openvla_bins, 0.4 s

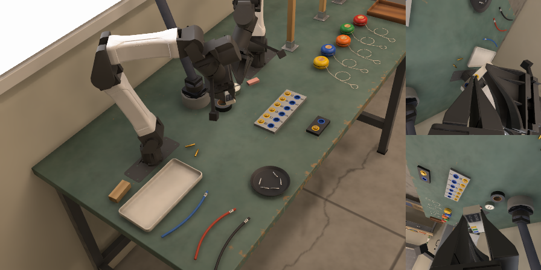R 78 -109 1389, 39 24 89, -91 25 33, 26. L 113 -163 1419, -34 94 6, -30 -4 -95, 3. Camera 1081, -9 -72 -69

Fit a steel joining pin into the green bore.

128 127 128 129 128 128 54 124 128 129 127 134 128 0
